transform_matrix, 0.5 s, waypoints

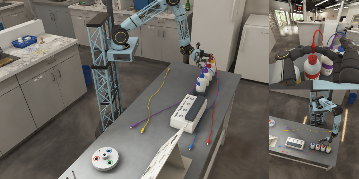R 784 -34 214, 65 -76 0, -76 -65 0, 7, tips 0 -18 158, 30 92 177, 0 11 162, -30 92 178. Base. Camera 534 -1726 1039, -18 82 -55, 98 18 -6
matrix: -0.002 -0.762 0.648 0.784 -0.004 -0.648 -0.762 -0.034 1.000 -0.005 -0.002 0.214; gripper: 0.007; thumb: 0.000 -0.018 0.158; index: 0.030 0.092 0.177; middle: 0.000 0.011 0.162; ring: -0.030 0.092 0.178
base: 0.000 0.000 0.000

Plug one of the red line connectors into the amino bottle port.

matrix: -0.003 -0.761 0.648 0.784 -0.004 -0.648 -0.761 -0.036 1.000 -0.005 -0.001 0.200; gripper: 0.000; thumb: 0.000 -0.006 0.150; index: 0.030 0.093 0.177; middle: 0.000 -0.007 0.151; ring: -0.030 0.093 0.176
